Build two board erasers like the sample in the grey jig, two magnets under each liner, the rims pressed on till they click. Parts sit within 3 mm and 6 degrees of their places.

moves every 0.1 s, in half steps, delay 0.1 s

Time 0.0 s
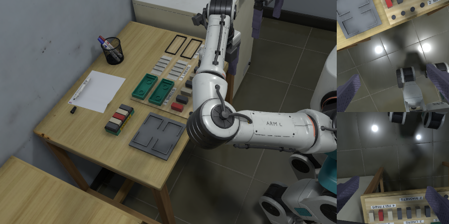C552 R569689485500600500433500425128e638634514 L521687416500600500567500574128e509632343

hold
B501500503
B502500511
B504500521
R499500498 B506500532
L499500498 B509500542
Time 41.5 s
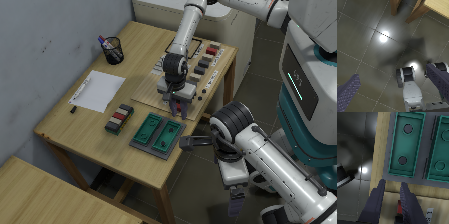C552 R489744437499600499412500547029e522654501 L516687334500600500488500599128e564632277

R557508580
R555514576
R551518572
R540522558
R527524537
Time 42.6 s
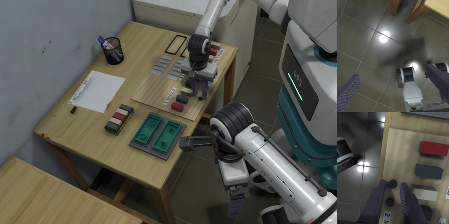C552 R508751464500600500412500547029e546660524 L516687334500600500488500599128e564632277

R500518500
R498518501501502502500
R497514500e495498497
R502508499500500500500e495494497
hold
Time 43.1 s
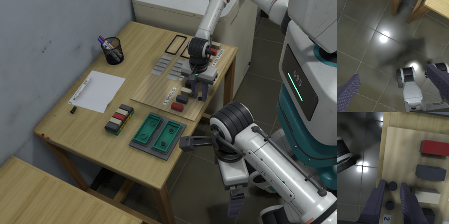C552 R508755464500600500412500548029e544660523 L516687334500600500488500599128e564632277

hold
R498500501500500500485
hold
hold
hold
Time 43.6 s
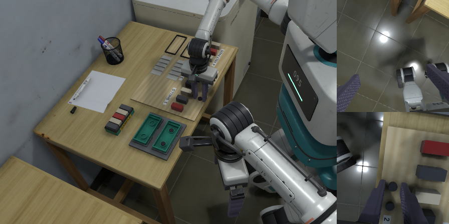C552 R508755464500600500412500548029e544660523 L516687334500600500488500599128e564632277

hold
hold
R502498499
R502488499
R495476497
R473464485
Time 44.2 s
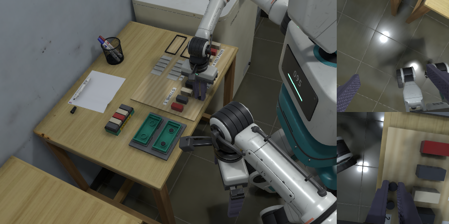C552 R508753464500600500412500548017e545660523 L516687334500600500488500599128e564632277

R449456471
R430462459
R418474450
R412486447
R410494446e435488427
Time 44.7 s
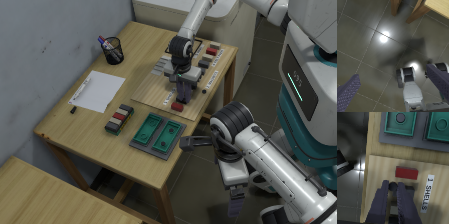C552 R490744453500600500412500548017e533655514 L516687334500600500488500599128e564632277

R411498448e441494424
R409502449
R415508453
R424514455
R444518468
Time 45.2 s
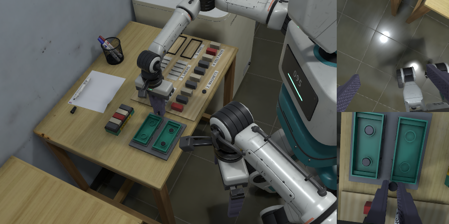C552 R464745438501600500412501548017e515657489 L516687334500600500488500599128e563632277

R465520482500498503500
R482514494
R494506499
hold
hold
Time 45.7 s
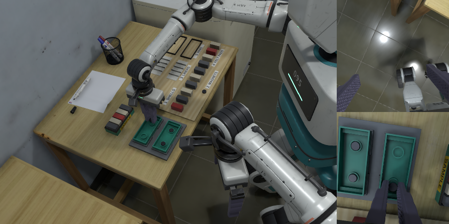C552 R459748435500600500412500547017e513660484 L516687334500600500488500599128e564632277

hold
hold
R498512501
R498526501
R501526502
R501516502
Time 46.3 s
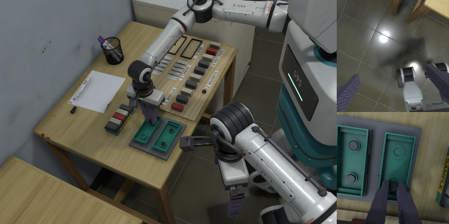C552 R459751435500600500412500547017e513661484 L516687334500600500488500599128e564632277

R500510500
R500506500
hold
R500502500
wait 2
R500502500500500500509
hold
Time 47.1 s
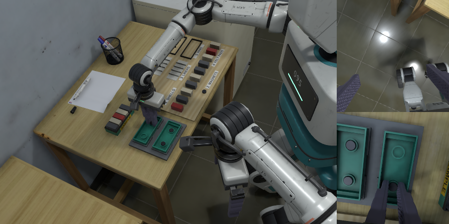C552 R459753436500600500412500547017e512663483 L516687334500600500488500599128e564632277

hold
hold
R500490500
R500468500
R513458510
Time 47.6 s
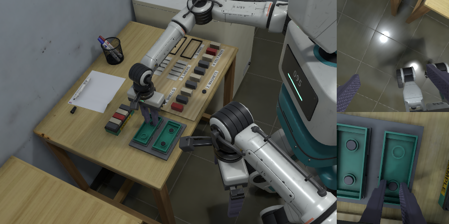C552 R459751436500600500412500547026e513661484 L516687334500600500488500599128e563632277

R541466529
R563478545500500500503
R575486553e543480578
R580492557e549482576
R580498557e554488572
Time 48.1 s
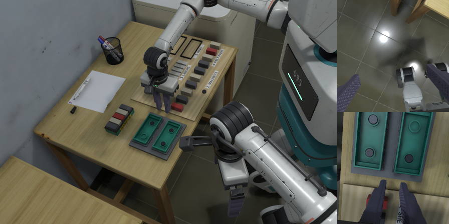C552 R474745446499600500412499547026e520656498 L516687334500600500488500599128e563632277

R581502558
R581502558
R583506557500502497500
R580508557
R576512555
